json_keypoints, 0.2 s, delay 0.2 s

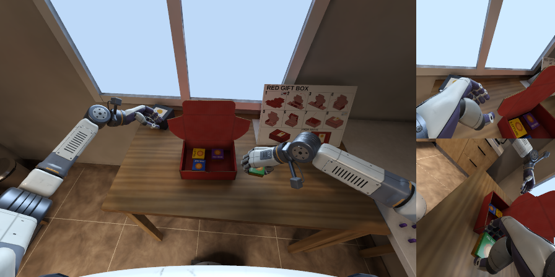R 460 -186 119, 16 -9 -98, 20 98 -5, 52, tips 16 12 124, 21 79 125, 4 79 125, -13 79 121, -27 75 109. L 654 216 188, -6 -76 -64, -100 8 0, 28, tips 15 -25 125, 21 -69 125, 4 -68 125, -12 -69 122, -28 -71 109. Base. Head 0 50. Camera 127 0 709, 64 0 -77, 0 -100 0
{"right": {"points": [441.0, -175.5, 237.0, 452.5, -221.3, 120.9, 467.0, -150.5, 117.0], "thumb": [15.9, 11.8, 124.2], "index": [21.4, 79.2, 125.5], "middle": [4.2, 79.1, 125.2], "ring": [-12.8, 79.0, 121.2], "little": [-27.4, 74.9, 109.2]}, "left": {"points": [660.9, 307.3, 265.6, 629.6, 217.6, 188.5, 677.6, 213.9, 188.3], "thumb": [15.3, -25.3, 124.7], "index": [21.2, -68.7, 125.2], "middle": [4.3, -68.2, 125.0], "ring": [-12.5, -69.0, 121.8], "little": [-27.9, -71.4, 109.1]}, "base": [0.0, 0.0, 0.000], "head": [0.000, 0.872]}

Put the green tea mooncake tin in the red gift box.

{"right": {"points": [477.0, -77.4, 240.6, 495.1, -114.1, 124.2, 498.8, -56.4, 120.9], "thumb": [14.8, 32.9, 121.2], "index": [21.1, 67.9, 124.2], "middle": [4.5, 71.7, 123.8], "ring": [-12.6, 76.6, 121.6], "little": [-27.4, 74.7, 109.2]}, "left": {"points": [661.0, 307.6, 265.3, 629.7, 217.8, 188.3, 677.7, 214.1, 188.2], "thumb": [15.4, -24.9, 123.8], "index": [20.9, -69.0, 125.2], "middle": [4.4, -67.9, 125.1], "ring": [-12.5, -69.0, 121.9], "little": [-27.9, -71.6, 109.2]}, "base": [0.1, 0.0, 0.000]}
